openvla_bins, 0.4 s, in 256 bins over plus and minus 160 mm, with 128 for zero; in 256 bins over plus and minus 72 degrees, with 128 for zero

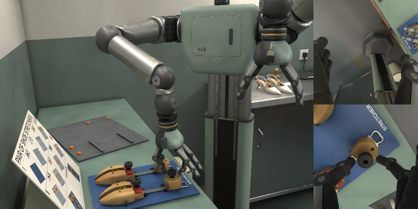R 51 218 1022, 10 96 26, 93 1 -37, 38, tips 0 -29 145, 23 91 139, 0 27 147, -23 92 138. L 298 -22 808, 4 96 29, -89 -10 44, 126, tips 0 76 145, 23 -74 147, 0 -74 147, -23 -74 147. Base. Camera 1429, -4 -96 -29

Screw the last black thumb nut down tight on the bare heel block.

128 128 128 125 42 102 75 128 129 128 128 133 123 128 128 128 128 134 123 128 128 128 128 128 128 255 128 128 128 128 128 128 128 128 128 128 128 128 128 128 128
